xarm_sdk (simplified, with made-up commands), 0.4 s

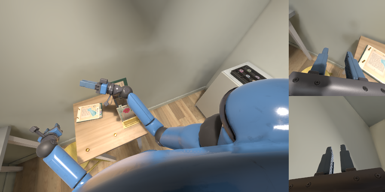R 553 140 1191, 37 88 31, -79 12 61, 20. L 499 442 938, 76 31 -56, 35 -94 -5, 42. Base. Camera 97 -25 1620, 52 -20 -83, -36 -93 0
right.set_servo_cartesian([552.6, 139.5, 1190.6, 63.1, 47.1, 136.5])
right.set_gripper_position(177)
left.set_servo_cartesian([499.2, 442.0, 938.4, -174.8, -55.5, 16.1])
left.set_gripper_position(377)
base.move(0.0, 0.0, 0.0)

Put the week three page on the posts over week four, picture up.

right.set_servo_cartesian([543.1, 47.5, 1184.2, 86.2, 72.5, 163.9])
left.set_servo_cartesian([499.0, 441.9, 938.6, -174.8, -55.5, 16.1])
base.move(0.1, -0.1, 0.0)
